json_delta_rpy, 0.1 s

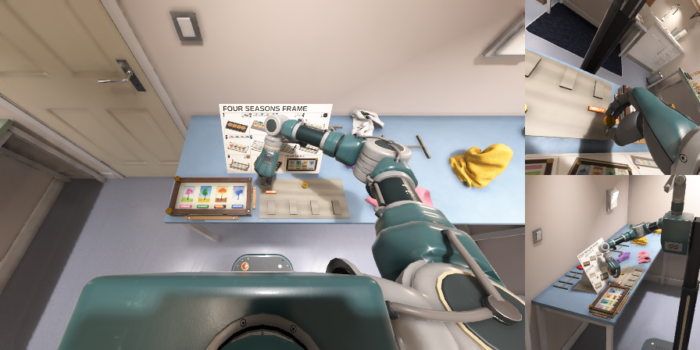R 446 -30 852, 2 0 -100, -94 35 -1, 17, tips 15 32 124, 24 62 125, 6 64 125, -10 43 56, -22 42 51. Base. Head 0 62. Camera 119 -3 1495, 47 0 -88, 0 -100 0

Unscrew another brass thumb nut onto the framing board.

{"arm": {"position": {"x": -1.5, "y": -12.9, "z": -0.3}, "rotation": {"roll": 0.1, "pitch": -0.4, "yaw": -7.8}, "grip": 0.01}}
